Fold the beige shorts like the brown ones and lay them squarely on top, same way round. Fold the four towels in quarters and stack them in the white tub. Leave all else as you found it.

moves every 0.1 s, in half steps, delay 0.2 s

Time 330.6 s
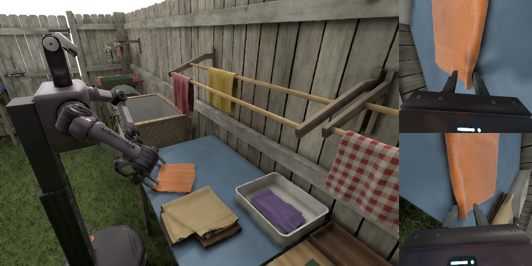C526 R439699483571571498571429498035e447616424 L440699535571571498429571501036e362605595

R486490501500498512500 L484490500501498510500
R486484501501496514500 L480484498501496514503
R487478499500496516500 L479478497501496517500
R487472502501496517505 L479472497501494517500
R487468502501496517500 L476466497499494518500
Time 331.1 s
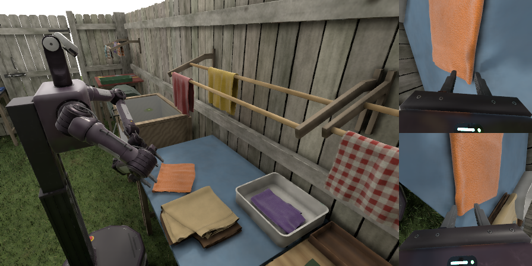C526 R435695484563578500578437500039e444618416 L436696534563577500423563500042e360603597

R489474503500496512500 L480472498499496513500
R493486500 L488488500
L496498500501500503503
hold
R498500499
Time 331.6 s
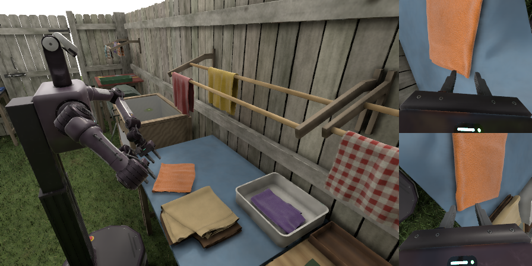C526 R434690484556583501583444502044e439621408 L433690534556583501417556498042e359602598

hold
hold
hold
hold
hold
hold
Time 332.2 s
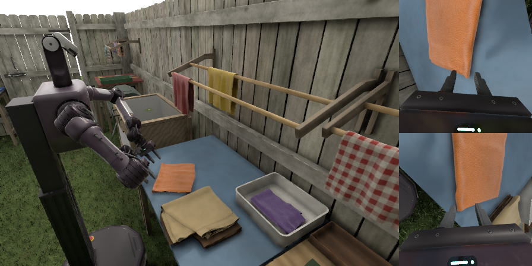C526 R434690484556583501583444502044e439621408 L432690534555583501417555498045e359602598

hold
R519492504500490504503 L501492494498490503503
R538484506497480510506 L507486488498480508506
R545484499497478510500e406556442 L509484485497480510500
R539486500498480508500 L508484486497480510500
R537486504497480505504 L504486489498480508503
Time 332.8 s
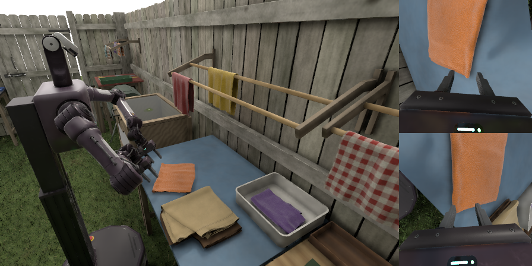C526 R439688486551586505585449511044e427628398 L434689532552585505415552489051e363606594

R539488505496480507500 L505488491498480508500
R543488502495478509503 L506488490497480510504
R542490499495478509500 L505486487496478511500e541506466
R541490501495478509503 L505488487496476511503e544500465
R539490505495476509500 L508488486496476511500e546490465
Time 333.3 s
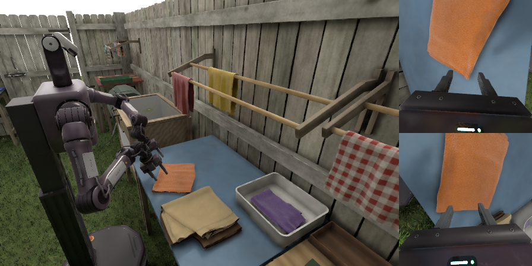C526 R450685487542590511585457529057e393646401 L436685529543590511415544471058e372610586

R538492506495476509503 L506490485496476511503e548480466
R534492509497478510500 L505492487497476510500e545474466
R532492509497478510504 L504494486497476510503e542470469
R528494512497476510500 L504492486496476511500e538472467
R525494513497476510503 L504494486496476511503e534472469
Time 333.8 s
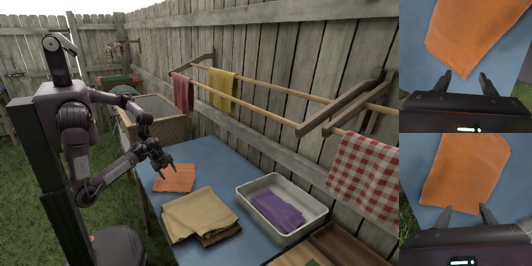C526 R461683488530594515580467549067e381653423 L438683526530594515420534451067e384604577

R525494513496476511500 L503496488496476511500e532472470
R522496513495476509500 L504498486497476510503e528474472
R521498515494476506500 L504498486494476506500e521478476
R520500514493476503505 L504500486492476505500e517480480
R520500514493476503500 L504500486492474505500e515480483
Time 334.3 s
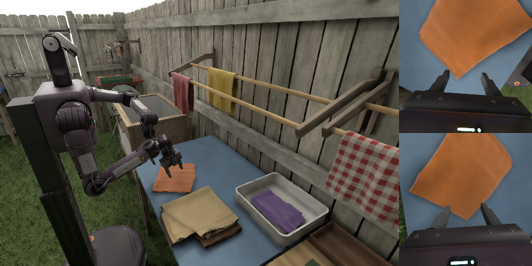C526 R468683492517597517569476568070e386654438 L440682522517597517431524432073e392597570

R519500516492474502500 L504500486492474502505e515480483
R516500516492474502500 L504502486492476502500e513480487
R515502518493476503505 L504504486493476503500e512482484
R514504520493476503500 L504504486493474503500e510486483
R512506519493474503500 L504504486492474502505e509488485
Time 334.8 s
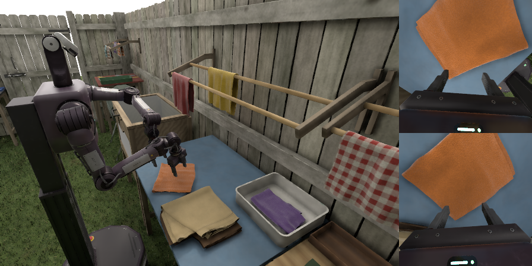C526 R474683496510599513551484584080e395652444 L441683518510599513448516416078e396592565

R510506518493474503500 L503506488492474502500e508490486
R509506520492474502505 L503508488493476503500e510488483
R508508521492474502500 L504508486493476503500
R507510523493476503500 L503510488492474502505
R504510525493476503500 L503510488491474504500
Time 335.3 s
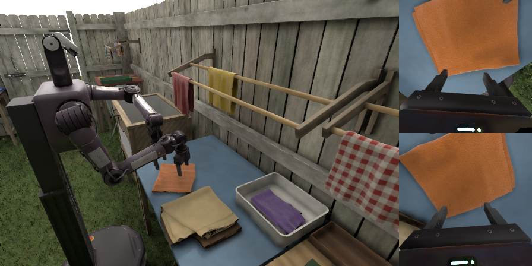C526 R478686501504600507530492595085e402650449 L443685514504600508470509405083e398589561

R502510524493474503505 L503512488491476504500
R499512525493474503500 L501514487493476503500
R498512522495478501500 L502512489495476501500
R499506513497486501500 L500506493
L498502499497496501503
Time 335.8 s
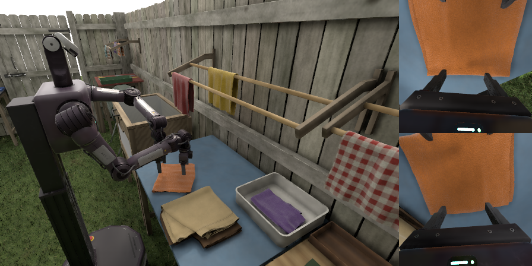C526 R479689508500600501506499600090e407647454 L444689510500600501494501400088e398594560

hold
hold
hold
hold
hold
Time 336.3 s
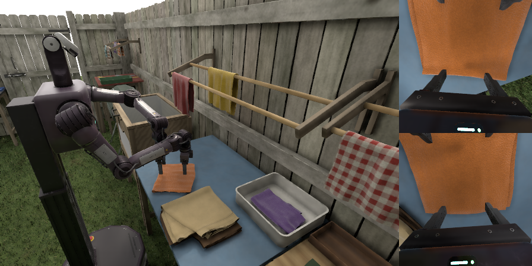C526 R480690509499600500502500600090e408647454 L445690510499600500498500400091e397595560

R496518500 L496518500
R495538501498500499500 L496538500501500498500
R494544499 L497544498
R496538500 L497538498
R496530500 L496530500500498500500
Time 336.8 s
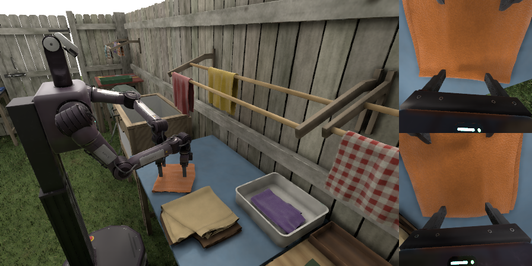C526 R479696509500600500502500600090e407647454 L445696510500600500498500400091e397598558

R497522501499498497500 L496524500
R497516501 L497518501
R497514501500500500500 L497514501501500498500
R497510501 L497510501
R497508501 L498508499
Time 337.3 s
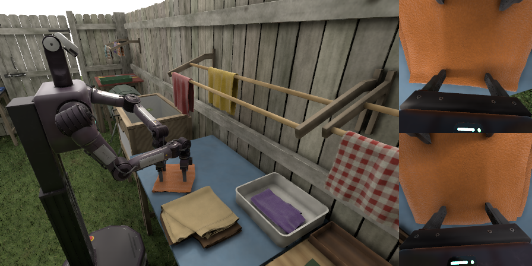C526 R479703509500600499502501600090e407647453 L444703510500600500499500400091e397602556

R498506499 L498506499
R498504499
L497504501
hold
R497504501
hold
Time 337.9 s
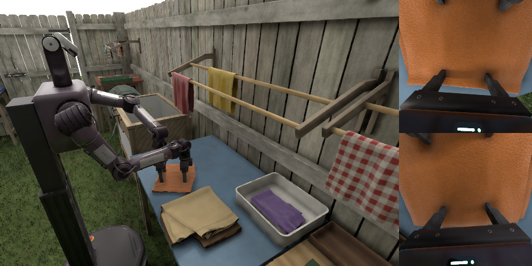C526 R479704509500600500502500600090e407647453 L444704510501600501499501400091e397603556

R498504499500500500495 L497504501500500500495
hold
hold
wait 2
L497502501500500500497
hold
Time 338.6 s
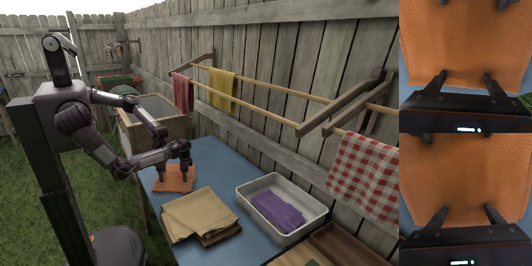C526 R479704509500600500502500600085e407647453 L444704510501600500499500400086e397603556

hold
R498504499500500500495 L497504501502500501497
Le502496492
hold
hold
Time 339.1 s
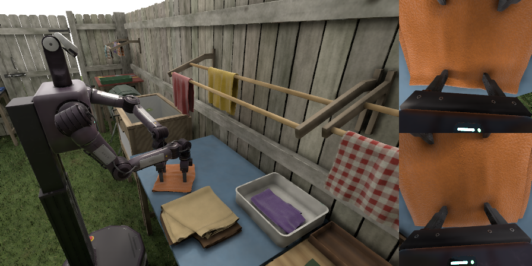C526 R479704509500600500502500600082e407647453 L444704510500600501499501400080e397602555

R497504501500500500497
hold
R497504498500500500497 L497502501500500500495
hold
hold
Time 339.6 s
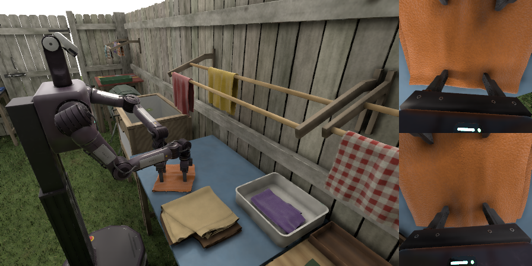C526 R479704509500600500502500600075e407647453 L444704510500600501499501400080e397602555

hold
L497504501500500500497
hold
hold
R497504498499500502495 L497502501500500500497
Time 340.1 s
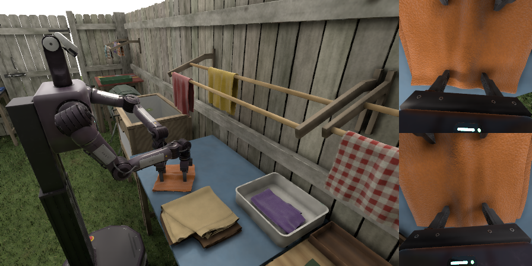C526 R479704509501600500502500600075e407647453 L444704510501600500498500400073e397602555

hold
hold
hold
R497504498498500499505
hold
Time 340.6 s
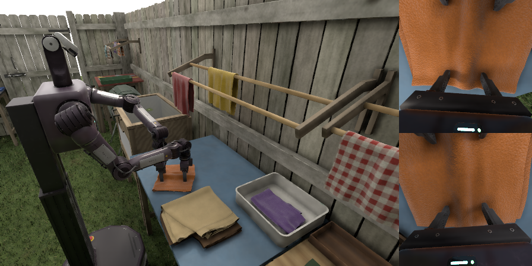C526 R479704509500600500501500600071e407647453 L444704510501600500498500400070e397602555

R498504499500500500500
R498504499500500500504 L497504501500500500495
hold
hold
hold
